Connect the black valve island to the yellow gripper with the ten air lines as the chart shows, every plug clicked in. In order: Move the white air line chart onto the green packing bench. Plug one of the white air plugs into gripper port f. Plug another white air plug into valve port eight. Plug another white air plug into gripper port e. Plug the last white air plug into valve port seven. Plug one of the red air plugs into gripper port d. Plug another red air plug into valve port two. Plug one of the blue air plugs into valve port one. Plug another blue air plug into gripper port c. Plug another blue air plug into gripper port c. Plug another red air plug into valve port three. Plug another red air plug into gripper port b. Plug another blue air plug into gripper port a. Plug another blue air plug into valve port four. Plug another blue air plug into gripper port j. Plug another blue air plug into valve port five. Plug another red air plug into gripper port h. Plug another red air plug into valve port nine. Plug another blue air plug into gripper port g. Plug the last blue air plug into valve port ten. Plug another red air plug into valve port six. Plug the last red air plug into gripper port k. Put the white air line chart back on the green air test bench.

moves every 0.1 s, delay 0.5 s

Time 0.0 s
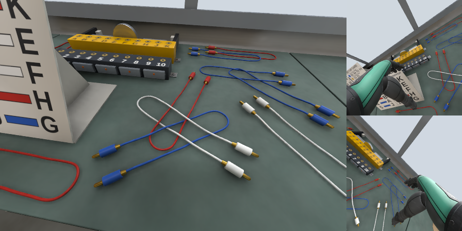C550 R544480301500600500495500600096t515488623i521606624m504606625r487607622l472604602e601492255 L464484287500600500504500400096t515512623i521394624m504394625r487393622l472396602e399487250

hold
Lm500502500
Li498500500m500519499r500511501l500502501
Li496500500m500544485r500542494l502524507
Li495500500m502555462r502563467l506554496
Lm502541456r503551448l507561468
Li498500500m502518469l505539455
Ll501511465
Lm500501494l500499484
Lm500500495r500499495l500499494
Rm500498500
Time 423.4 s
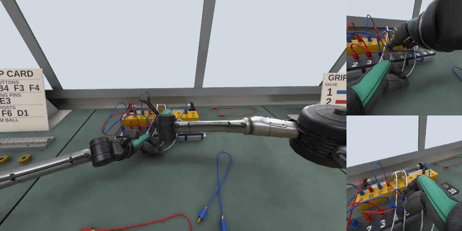C535 R479587358445572543556493582004t515532624i517557626m507545564r490542557l478542552e572542294 L485604330568574498498500400000t516456625i516446626m506455563r490457556l478459551e383558258

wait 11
L497495499
L492490499
L483480500500501501500
L473471501500502501500
L465464504500503502500
L461460508500505503500t499500499i500501499m500500501r500500501l500500501
L463457515500508505500t499502499i500501500m500501505r500502504l500501504
L469456523501512508500m500501507r500502506l501502506
L481457533502516511500t500496497i501506498m500501505l501501504
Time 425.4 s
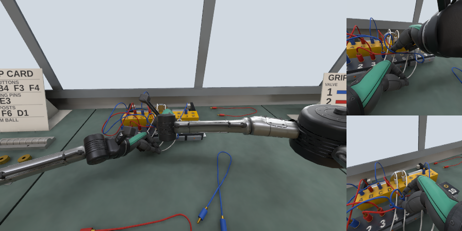C535 R479587358445572543556493582004t515532624i517557626m507545564r490542557l478542552e572542294 L481600330567574498497500400000t516455625i516446626m506455563r490457556l478459551e381555255

L492460541503520513500t501493497i502508497r500500502
L506470546505522514500m500500498r500499498l500499498e536488553
L517481547506522514500t501495499i501504499
L528495547506520513500r500500499l500500499
L536505545507518511500t500496499
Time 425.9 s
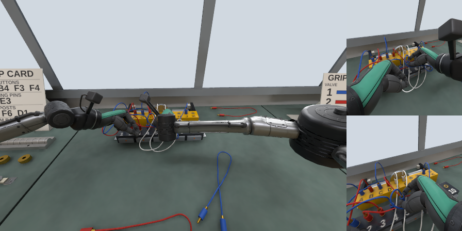C535 R479587358445572543556493582004t515532624i517557626m507545564r490542557l478542552e572542294 L461577339559580490483500401000t515459625i516446626m506456568r490459561l479460555e378543254

L536514537506514509500m500500501
L531519527505510507500t500496498
L524523517504505505500
L518524508
L511520504
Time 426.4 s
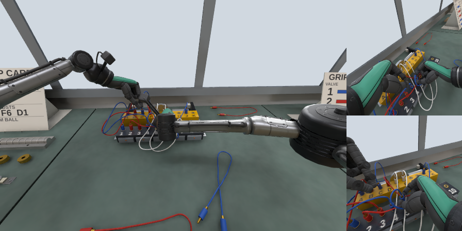C535 R479587358446572543556493582004t515532624i517557626m507545564r490542557l478542552e572542294 L467566362532593480447500415000t515458624i517447626m506456567r490459560l479460554e404538281

L507513502501500500500i500504499
hold
hold
hold
L501508501t501496499
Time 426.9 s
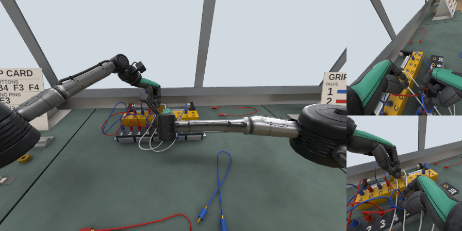C535 R479587358445572543556493582004t515532624i517557626m507545564r490542557l478542552e572542294 L481576373521596481436499423000t515458624i517447626m506456568r490459560l478460555e421541289

L503516502i501503499e503504501
L506519502e505504501
L509515502t501493499
L512511501t501486497i501509497
L514508500500499501500t501481495i502515494m500500498r500499499l500500499
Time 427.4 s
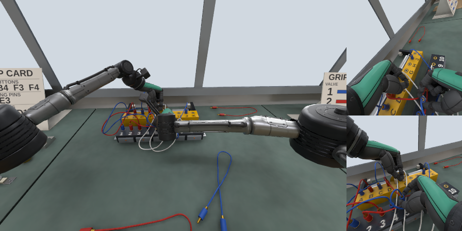C535 R479587358445572543556493582004t515532624i517557626m507545564r490542557l478542552e572542294 L482579374521596482436500423000t515458624i517447626m506456568r490459560l478460555e421542289

L514504500m500500497r500499498l500499498
L514502499500500500500t502483494m500500497r500499497
L509500499i502517494m500499497l500499498
Li502517493r499499498l500499498
Lt503483494i503518493m500499498
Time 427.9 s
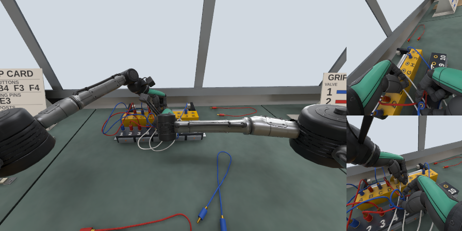C535 R479587358445572543556493582004t515532624i517557626m507545564r490542557l478542552e572542294 L487586375521596482436500423000t515456625i517446626m506456568r490459560l478460555e425544290

L501500500
Lr500500499
hold
hold
hold
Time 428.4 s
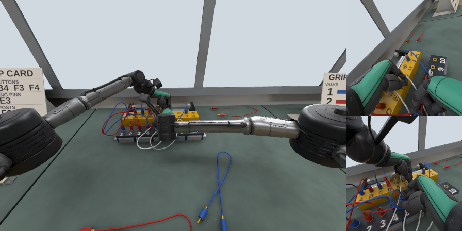C535 R479587358445572543556493582004t515532624i517557626m507545564r490542557l478542552e572542294 L491587374521596483436500423000t514455625i516446626m507455564r490457557l478458551e427544290

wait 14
R500500502 L500499501
R500500503 L500499502
R500502503500500499500
R501504502
R501504501
R501503500
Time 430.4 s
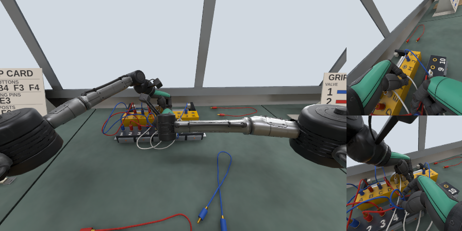C535 R479587358445572543556493582004t515532624i517557626m507545564r490542557l478542552e572542294 L491587375521596483436500423000t515454625i520446627m507455563r490457556l478458551e428544291

R501502498
R501501496
hold
hold
hold
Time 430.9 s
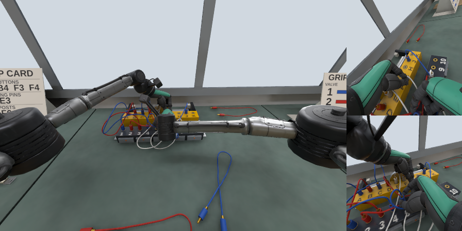C535 R479588359446572543557493582004t515532624i517557626m507545564r490542557l478542552e571543294 L491587375521596483436500423000t515454625i520446627m507455563r490457556l478458551e428544291

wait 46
R500500499499504502500
R500500499497508503500
R500500499496510504500
R500500500496511504500e488500503
R499501499497508503500
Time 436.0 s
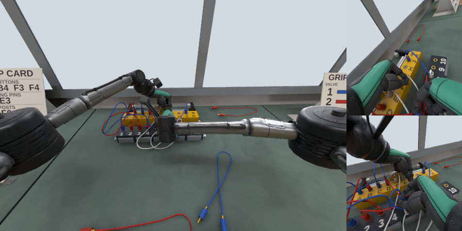C535 R479589358446572543556493582004t515532624i517557626m507545564r490542557l478542552e572543294 L491587375521596483436500423000t515454625i520446627m507455563r490457556l478458551e428544291

R500502500498504501500
R500504500
R500503500
R500502499
Rt501510498i501490497l501500500
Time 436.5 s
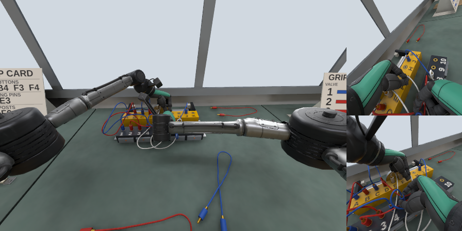C535 R480589358449572547567500574004t515532624i517557626m507545564r490542557l478542552e568544295 L491587375521596483436500423000t515454625i520446627m507455563r490457556l478458551e428544291

Rt501512497i501488496m500500499
Rt501513496i501487495r500501499
Rt501515496i502485495
Rt502516495i503484494l500500499
Rt502517495i503483494
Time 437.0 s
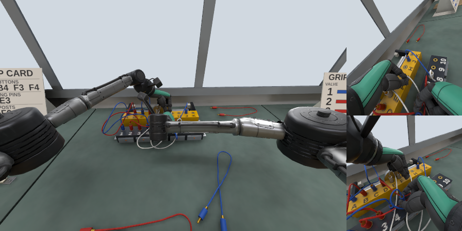C535 R479590358450572547570502571003t515532624i517557626m507545564r490542557l478542552e567545295 L491587375521596483436500423000t515454625i520446627m507455563r490457556l478458551e428544291

Rt502517494
hold
hold
hold
hold
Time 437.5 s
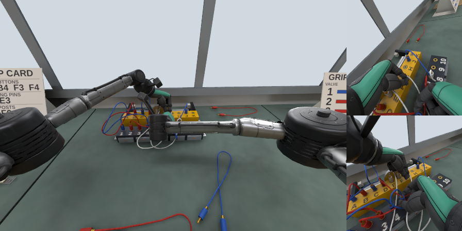C535 R479590358450572548570502571003t515533625i517557626m507545563r490543556l478542551e567545295 L491587375521596483436500423000t515454625i520446627m507455563r490457556l478458551e428544291

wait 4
R500505500t503526490i504474488l501500501
R501508500t505536483i507465480
R501511499
R501513499
R501514499t504536482
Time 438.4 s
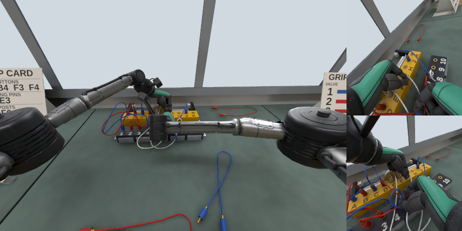C535 R479590358450572548570502571003t515533624i517557626m507545563r490543556l478542551e567545295 L491587375521596483436500423000t515454625i520446627m507455563r490457556l478458551e428544291

R501515499i507465479
R501514499
R502511500
R502510499
R502510498
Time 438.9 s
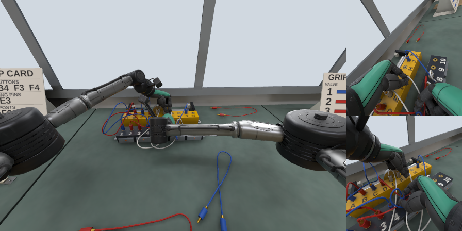C535 R480592358449571548570501571002t517534624i516556626m507545563r490543556l479542551e567546295 L491587375521596483436500423000t515454625i520446627m507455563r490457556l478458551e428544291

R500510498
hold
R500510499
R500510500
R500506500
R500503500e500497500
R500503499
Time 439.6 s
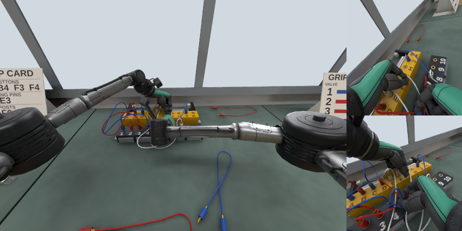C535 R479593358450571549570501571001t517534624i517556626m507545563r490543556l479542551e567547295 L491587375521596483436500423000t515454625i520446627m507455563r490457556l478458551e428544291

R501503499
hold
hold
hold
hold
hold
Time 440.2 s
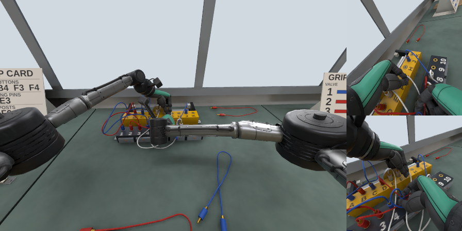C535 R480593358450572548570501571002t516534624i517556626m507545563r490543556l479542551e567546295 L491587375521596483436500423000t515454625i520446627m507455563r490457556l478458551e428544291

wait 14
Rt503533485i506468483 L497495501t502487495i499516494m500500501r500500501l500500501
Rt501517494i503485493m500499504r500498504l500499501 L493488501t501501499i498505497m500500503r500501504
Rt499498499i499505499m500499509r500496505l500498505 L487476501t501514500i497491499m500503507r500502508l501501504
Rt499491500i498513500m500499506r500498505l501498507 L482465501t501518499i498482500m500503509r500501506l501502505
R501499500t498489500i498514500m499500508r500499504 L470457501502497502500t500518500i498485500m500501508
R502493499t498490500i498512500m499500506r500500503l500499504 L459458498504494506500i498492500m500500502r500500502
R504481496t498493500i498507499r500500503l500500502 L449466491506490510500m500499501r500500502l500500502e455477483
R509471492498500499500r500500503l500500501 L444476483508486514500m500499501
R521460485494500494500t500503500m500500499e519475496 L441486478508483516500r500501501l500500502
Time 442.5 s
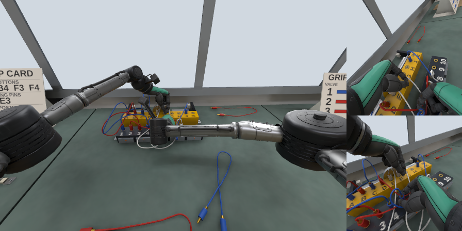C535 R479593358450572548570501571002t517533624i518558625m507544567r490541559l478541553e566546295 L488582375520596483436500423000t515458625i518445626m507456566r490459560l478458552e427542291

R532455479490500489500t502516497i502488498m500500497r500501500l500500499e522468494 L442492476508483517500r500501501
R527454480486499485500t501502501i501500501m500500499r500501500l501500500e510466496 L443497475507484518500
R515459484484497482500t500498501i500498501l501500500e495469499 L445501474505484518500
R502466483488491486500t500506499i500494499m500500499r500500499l500500499e494475499 L446502475504483518500l501501501
R494475479493486493500t500498500i500499500m500501500r500500501l500500501 L448503474503483518500
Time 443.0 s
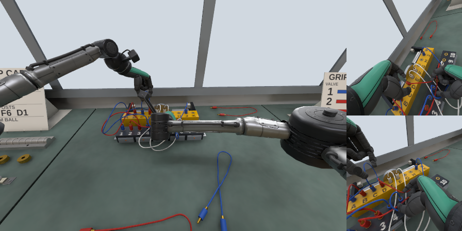C535 R483584355451574546570502571023t514521624i514574625m506543576r490540565l479539560e572540294 L461562371506600496451499413017t515476625i515431626m507457574r490459565l478460558e402529279

R490486474500480501500 L451504473502484519500
R485493470505474508500i499503501m500500501r500500501l500500501 L453503474501483520500
R484500467506472512500 L454505475499482521500
R484503468505472513500e534517486 L456506478498481522500e497497495
R485506472503473514500e532518484 L461507482497481522500
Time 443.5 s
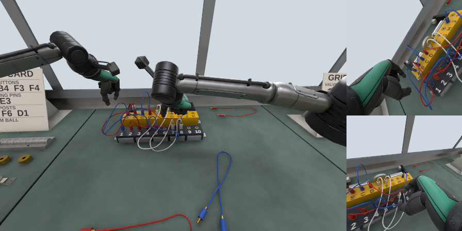C535 R492564344469592525564500577010t515530624i516566624m506543573r490541565l479539559e575526292 L430561358474596505480499402018t515476625i515431626m507456574r490460566l478461559e386526264

R488506477502475513500e529519484 L469507486496482520500
R493505485501480511500e522516486 L481506491496486516500
R496504492500486508500 L491504496497491511500
R498502497500493505500 L497501499
R500501499500498502500 L499501500499499502500
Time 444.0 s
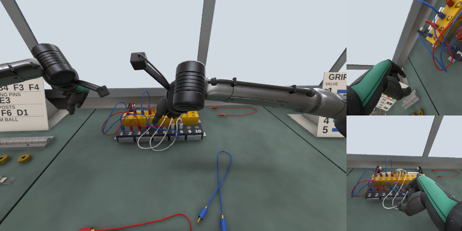C535 R483562327446583512521500598017t515525624i515569625m506543574r490540566l479539560e590533286 L404563344442581492513499401018t515476625i515431626m507456574r490460566l479461560e382525258

hold
hold
hold
R500500500 B501495497
B503487492
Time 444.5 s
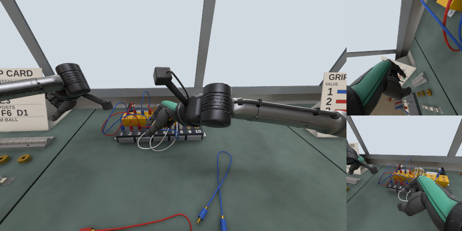C535 R480564321433574496495501600017t515525624i515569625m506543574r490540566l479539560e597538282 L396565340430567477531499405018t515476625i515431626m507456574r490460566l479461560e384525262

B505477486
B507468480
B508459475
B509452470
B510445466
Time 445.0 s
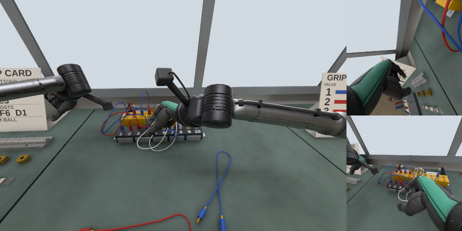C535 R480564321434575496495500600017t515525624i515569625m506543574r490540566l479539560e597538282 L396566340429567477531499405018t515476625i515431626m507456574r490460566l479461560e385525262

B512440463
B512436460
B513433458
B513431458
B513432459
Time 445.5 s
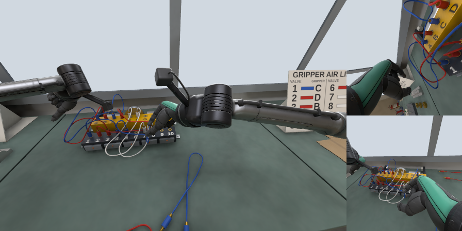C535 R480564321433575496495501600017t515525624i515569625m506543574r490540566l479539560e594538282 L396565340429567477531499405018t515476625i515431626m507456574r490460566l479461560e381525260

B512434459
B512437461
B511442464
B510448468
B509455472
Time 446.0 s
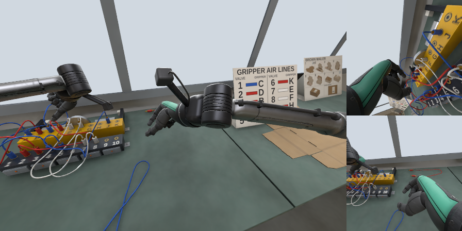C535 R480564321433574496495501600017t515525624i515569625m506543574r490540566l479539560e597538281 L396565340429567477531499405018t515476625i515431626m507456574r490460566l479461560e384525262

B508462477
B506471482
B504481488
B502491494
hold
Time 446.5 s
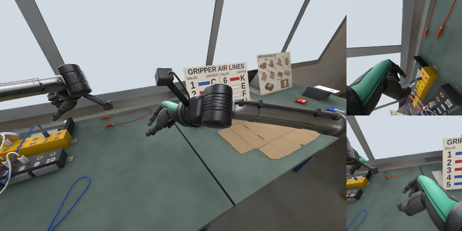C535 R480564321433574496495501600017t515525624i515569625m506543574r490540566l479539560e596538281 L396565340429566477531499405018t515476625i515431626m507456574r490460566l479461560e384525262

hold
hold
hold
R501505504 L501504506
R499511510 L498511513
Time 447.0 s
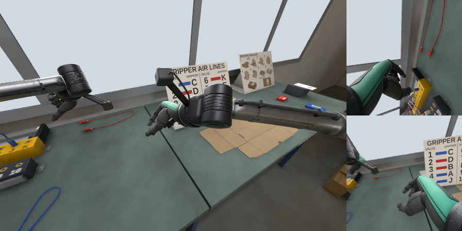C535 R480564321433574496495501600017t515525624i515569625m506543574r490540566l479539560e597538282 L396565340429566477531499405018t515476625i515431626m507456574r490460566l479461560e384525262

R497516521 L496518526500499500500
R496518531 L495522537
R495518539500499500500 L495528542
R495518542e485505510 L495534540e525513525
R496521538e485505509 L496540531501500500500e523515521
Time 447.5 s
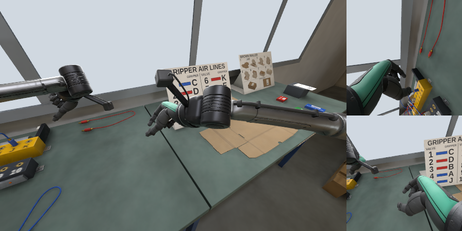C535 R480565322433574497495500600017t515525624i515569625m506543574r490540566l479539560e597539282 L396567342429567477531499405018t515476625i515431626m507456574r490460566l479461560e385526263

R497524531 L497542522
R498522520500500500500 L498535513
R499516511 L500524506501500500500
R500507505 L500511502
R500502501 L500503500
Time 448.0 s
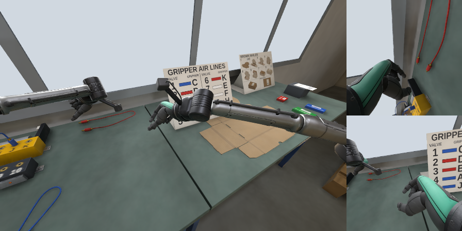C535 R477575340433574495494501600017t515525624i515569625m506543574r490540566l479539560e591543285 L393581361430566475532499405018t515476625i515431626m507456574r490460566l479461560e395531274

hold
hold
L501509502500501500500
L502518504
L503522503500501500500
